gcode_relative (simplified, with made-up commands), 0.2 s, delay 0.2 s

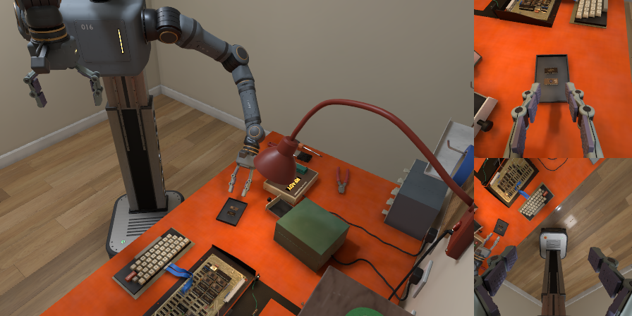R 606 22 1327, 0 0 -100, 0 -100 0, 106. L 403 443 827, 63 -37 -68, -50 -86 0, 40. Camera 1295 289 1704, -77 12 -62, 13 99 4

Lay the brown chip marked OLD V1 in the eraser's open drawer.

T1 G91 G1 X0.0 Y0.0 Z0.0 A0.0 B0.0 C0.0 S106.0
T2 G91 G1 X10.9 Y-3.8 Z-13.2 A0.0 B0.0 C-0.6 S40.4
